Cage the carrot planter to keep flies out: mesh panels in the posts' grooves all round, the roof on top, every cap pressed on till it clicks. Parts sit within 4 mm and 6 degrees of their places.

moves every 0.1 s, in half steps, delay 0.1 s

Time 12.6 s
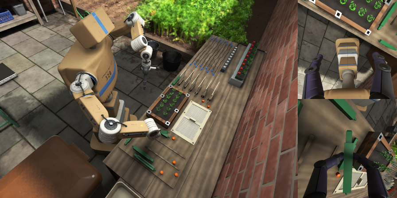C552 R520739371509586551497449586014t500486644i500516645e461657329 L503696448500600500492500400126t500575646i500426647e483616499

R536474529524472449500
R538476529523474445500
R536476529520474444500e484522491
R539478531517476441500
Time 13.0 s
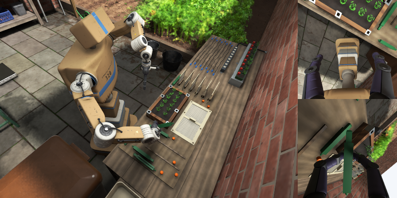C552 R529734377527569567460445573014t500486644i500516645e456662326 L503696448500600500492500400126t500575646i500426647e483616499

R539478533514480440500
R537482531510482439500
R537484531507484438500
R539486533506486434500
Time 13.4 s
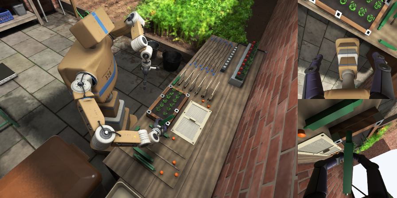C552 R538730383542548577429465561014t500486644i500516645e455668326 L503696448500600500492500400126t500575646i500426647e483616499

R537490531503488437500
R531496527501492444500
R523502522500494460500
R512508515499498475500
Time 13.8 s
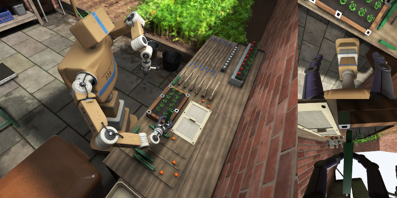C552 R545729388551530581417492555014t500486644i500516645e457675329 L503696448500600500492500400126t500575646i500426647e483616499

R505504509500500487500
hold
hold
hold
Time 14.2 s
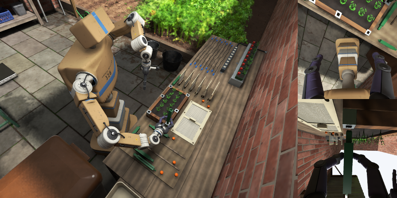C552 R546730389552526581416499554014t500486644i500516645e458679331 L503696448500600500492500400126t500575646i500426647e483616499

R499498503500502500500
R498498501499504498500
R498498501
R496502501497502499500
R497506503
